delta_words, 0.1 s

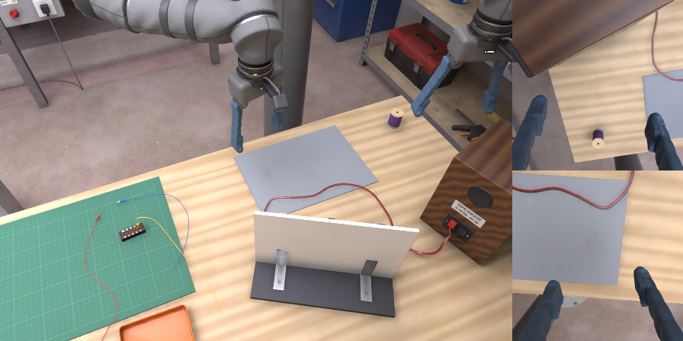R -6 594 595, 1 100 2, -82 2 -58, 92. L 376 517 584, 0 100 0, -100 0 -4, 124. Camera 710, -1 77 64, 100 2 0

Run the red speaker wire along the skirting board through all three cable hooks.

R right 2 down 8 near 14 ccw 13 close 5
